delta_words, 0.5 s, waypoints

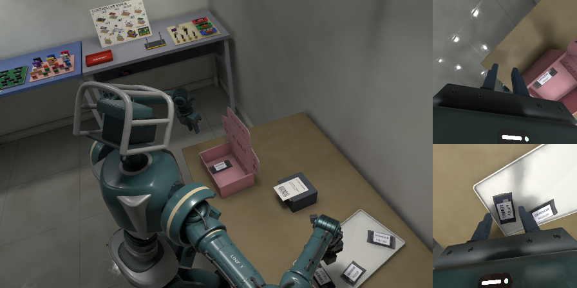R 210 1041 527, 0 100 1, 93 0 37, 57. L -229 979 1193, 9 99 13, 78 1 -63, 30. Base. Camera 1113, -8 67 74, 99 12 0

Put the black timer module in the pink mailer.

R right 4 down 55 near 3 tipaway 0 L right 0 B500500500
